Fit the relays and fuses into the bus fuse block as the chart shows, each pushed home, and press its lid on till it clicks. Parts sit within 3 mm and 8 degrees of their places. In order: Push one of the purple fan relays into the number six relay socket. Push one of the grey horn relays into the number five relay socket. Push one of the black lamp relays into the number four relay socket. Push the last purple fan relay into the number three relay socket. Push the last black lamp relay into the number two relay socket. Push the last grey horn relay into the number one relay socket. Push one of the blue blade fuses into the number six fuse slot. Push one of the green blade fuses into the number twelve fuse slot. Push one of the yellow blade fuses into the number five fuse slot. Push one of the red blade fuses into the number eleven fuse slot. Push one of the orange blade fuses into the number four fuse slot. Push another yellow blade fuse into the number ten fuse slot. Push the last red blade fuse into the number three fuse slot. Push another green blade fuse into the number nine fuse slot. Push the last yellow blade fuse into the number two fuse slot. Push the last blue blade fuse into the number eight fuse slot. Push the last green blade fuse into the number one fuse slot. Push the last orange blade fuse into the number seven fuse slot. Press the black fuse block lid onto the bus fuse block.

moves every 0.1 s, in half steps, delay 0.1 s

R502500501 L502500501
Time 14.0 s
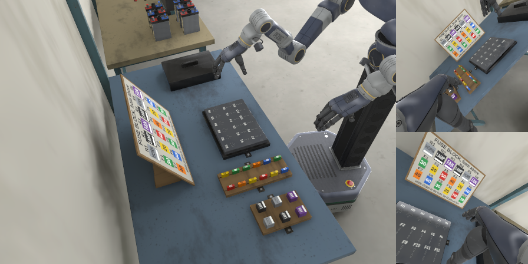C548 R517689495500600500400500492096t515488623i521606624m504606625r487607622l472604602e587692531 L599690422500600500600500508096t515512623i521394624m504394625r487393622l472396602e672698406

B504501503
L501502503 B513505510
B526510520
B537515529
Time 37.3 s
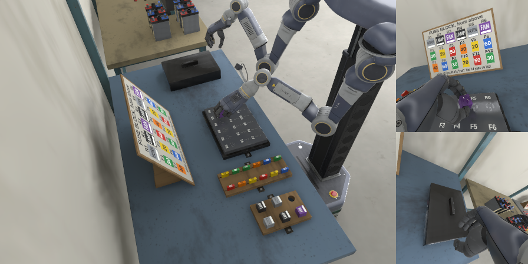C548 R504707578500600500405500530030t515525624i521569625m504569625r488570622l472572609e564715541 L505728479467593517580518557023t515472624i523435625m506435625r490458556l478458551e605719449

L507498506472516488500
L506500508472516490500
L506500508470516489500
L506500508470516489500
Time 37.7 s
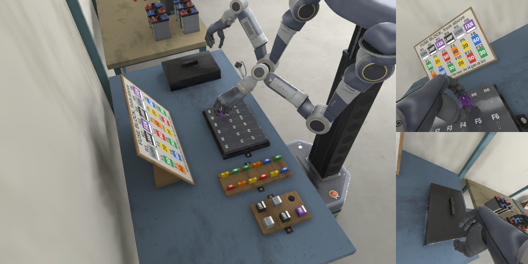C548 R504707578500600500405500530030t515525624i521569625m504569625r488570622l472572609e564715541 L506727480477597499588521542023t515472624i523435625m506435625r490458556l478458551e600717451

L506502508470516489500
L507502506470516489500
L507502506472516488500
L507502506472516488500
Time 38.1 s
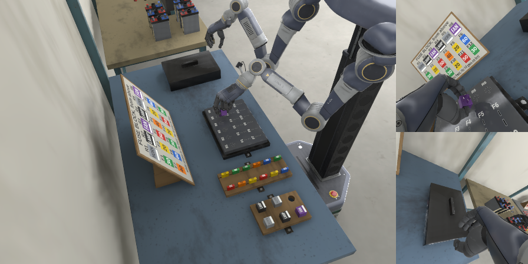C548 R504707578500600500405500530030t515525624i521569625m504569625r488570622l472572609e564715541 L508727481485597479594521526023t515472624i523435625m506435625r490458556l478458551e596715452

L506502508470516489500
L506504508470516489500t501480494r500499499
L507506506470516489500
L507506506472516490500
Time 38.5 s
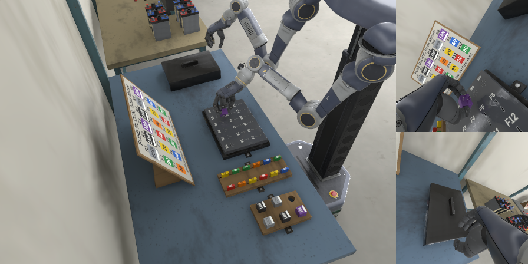C548 R504707578500600500405500530030t515525624i521569625m504569625r488570622l472572609e564715541 L509728482489590459598516510023t515472624i523435625m506435625r490457556l478458551e593713454

L507508506472516488500
L505510506470518487500
L505508506470518489500
L505510506472516490500
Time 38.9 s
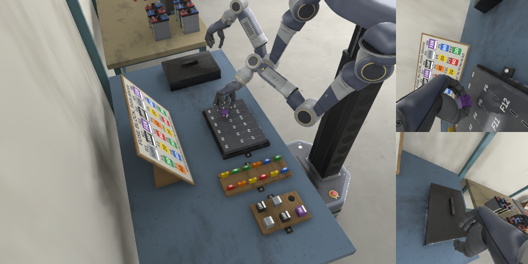C548 R504707578500600500405500530030t515525624i521569625m504569625r488570622l472572609e564715541 L510729482491580441600507494023t514472624i523435625m506435625r490457556l478458551e591712455

L503512503474514490500
L501514502479512492500
L502516501487508494500
L502512501
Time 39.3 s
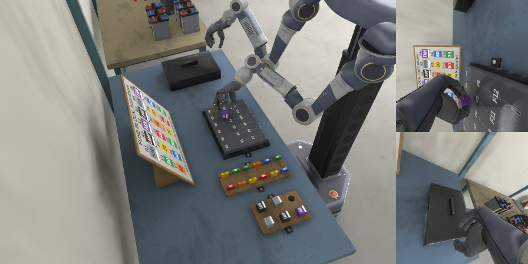C548 R504707578500600500405500530030t515525624i521569625m504569625r488570622l472572609e564715541 L510731483490570430599499485023t514472624i523435625m506435625r490457556l478458551e590711456

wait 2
L502500499
hold
L502504499499500502500
L504508501
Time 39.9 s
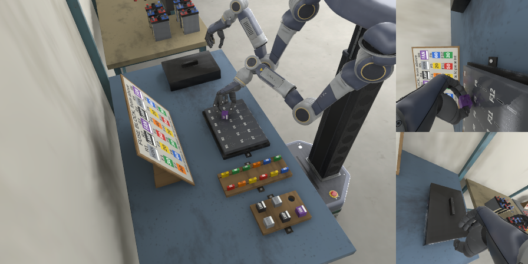C548 R504707578500600500405500530030t515525624i521569625m504569625r488570622l472572609e564715541 L510732483490570430599499485023t514472624i523435625m506435625r490457556l478458551e590711456

L504510501
hold
L501504498
hold
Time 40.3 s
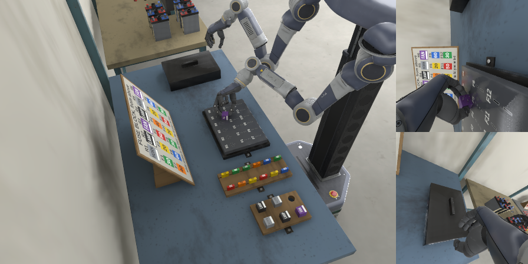C548 R504707578500600500405500530030t515525624i521569625m504569625r488570622l472572609e564715541 L510733483489570429599500485023t514472624i523435625m506435625r490457556l478458551e590712456

L502502499
hold
Lt501485496i499508498m500507498
Lt500495499i500503499m500502499
Lt500501500i500499500m500499500
L502500499t500502500i500498500m500498500
Lt500503500i500497500m500497500
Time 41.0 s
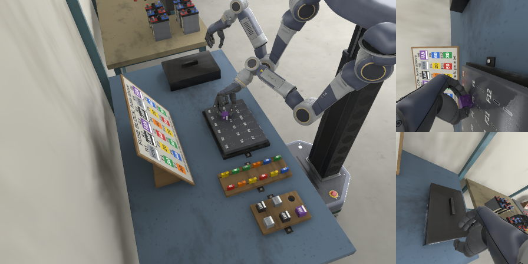C548 R504707578500600500405500530030t515525624i521569625m504569625r488570622l472572609e564715541 L510733483489570429599500485027t514474624i523433625m506433625r490457556l478458551e590712456

Lt500504500i500496500m500496500
Lt500506500i500493500m500493500r500502504l500502504
Lt501505500r500501504l500501503
Lr500502507l501502506
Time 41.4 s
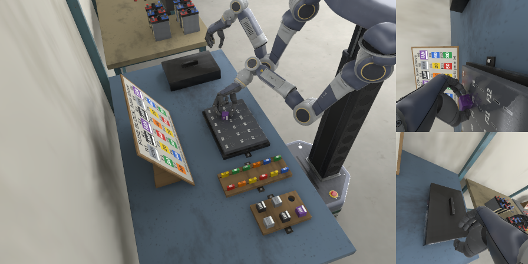C548 R504707578500600500405500530030t515525624i521569625m504569625r488570622l472572609e564715541 L510733483489570429599500485039t514480624i523426625m506426625r490459559l478460554e590712456

Ll501500503
Lr500500504l500500503
Lr500500502l500500502
Lr500500502l500501503
Ll500500501
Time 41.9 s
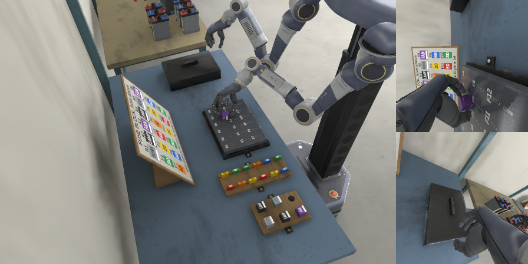C548 R504707578500600500405500530030t515525624i521569625m504569625r488570622l472572609e564715541 L510733483489570429599500485041t515481624i523425625m506425625r490460565l478461559e590712456

Lr500500501l501500501
L502494501504500501500
L501486498509500498500
L501486496520500496500
L501490496530500496500
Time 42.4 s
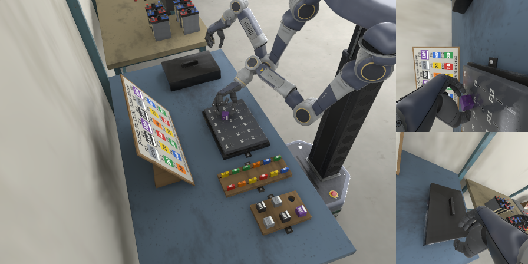C548 R504707578500600500405500530030t515525624i521569625m504569625r488570622l472572609e564715541 L510731483490574433599500485041t515481624i523425625m506425625r490460566l479461560e590712455

L502494494535498496500
L502494494537500494500
L500492494537500494500
L502494492535500494500
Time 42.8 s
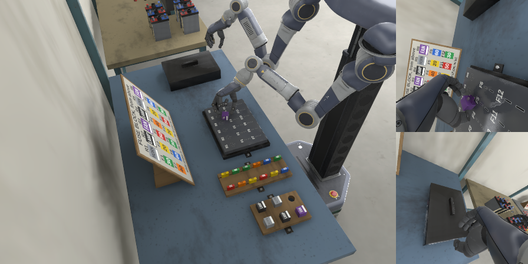C548 R504707578500600500405500530030t515525624i521569625m504569625r488570622l472572609e564715541 L510730483493589455599500485041t515481624i523425625m506425625r490460566l479461560e593714452

L502494494535500494500
L500494494537500496500
L500496492537498496500
L502496492535498494500
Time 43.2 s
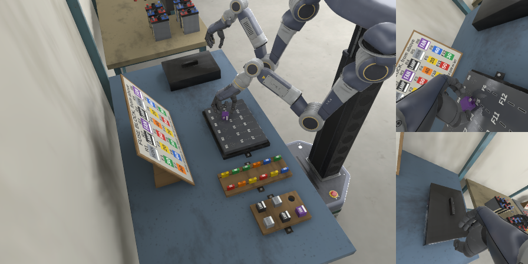C548 R504707578500600500405500530030t515525624i521569625m504569625r488570622l472572609e564715541 L510729482497598481599500485041t515481624i523425625m506425625r490460566l479461560e595715450

L500496492535500494500
L501498490537500494500
L501500490537500496500
L501500490537500496500
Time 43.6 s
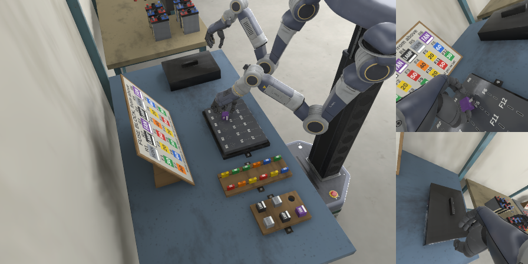C548 R504707578500600500405500530030t515525624i521569625m504569625r488570622l472572609e564715541 L510728482501600508599500486041t515481624i523425625m506425625r490460566l479461560e598716447

L501500490535500494500
L501500490535500494500
L501504490537500494500
L501506488537500496500
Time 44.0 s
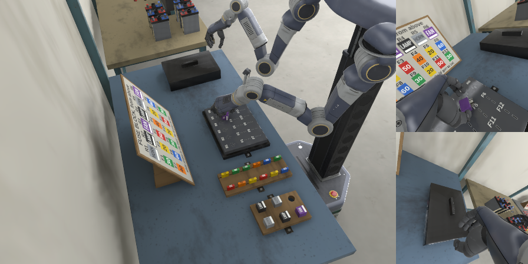C548 R504707578500600500405500530030t515525624i521569625m504569625r488570622l472572609e564715541 L510728481505594535599500485041t515481624i523425625m506425625r490460566l479461560e600717445

L501504490535500496500
L501504490535498494500
L501506490537498494500
L500506492535500496500
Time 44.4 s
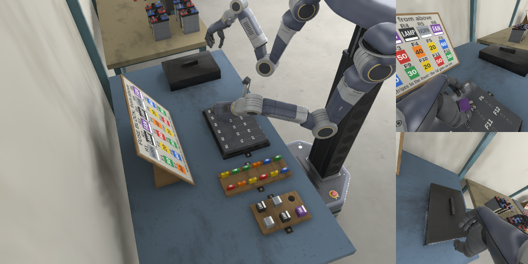C548 R504707578500600500405500530030t515525624i521569625m504569625r488570622l472572609e564715541 L510728479508580559599500486041t515481624i523425625m506425625r490460566l479461560e603718444

L502504494521500498500
hold
hold
hold
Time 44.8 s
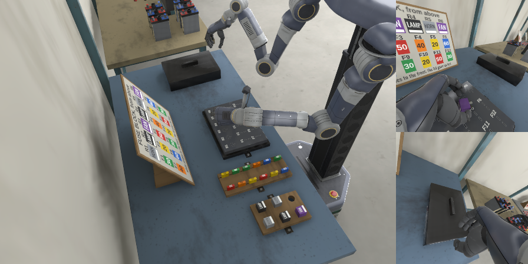C548 R504707578500600500405500530030t515525624i521569625m504569625r488570622l472572609e564715541 L510728479509572569599501486041t515481624i523425625m506425625r490460566l479461560e604718444

L500510500498506499500t500497500i500501500m500501500
L500518500498512499500t501493499i500504499m500503499r500500499l500500499
L501522498t500498500i500502500m500501500r499500500l500501500
L501520498t500502500i500499500r500500501
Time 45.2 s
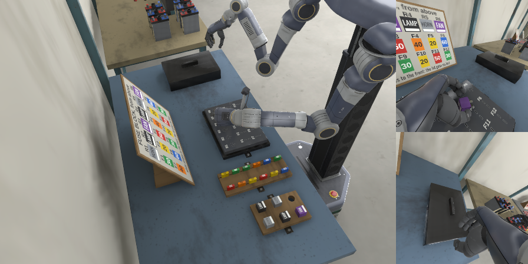C548 R504707578500600500405500530030t515525624i521569625m504569625r488570622l472572609e564715541 L509731479513572568598500481035t515477624i523428625m506427625r490460565l479461559e602718443

L502514499500500500500r500500501l500500501
hold
L502502501
hold
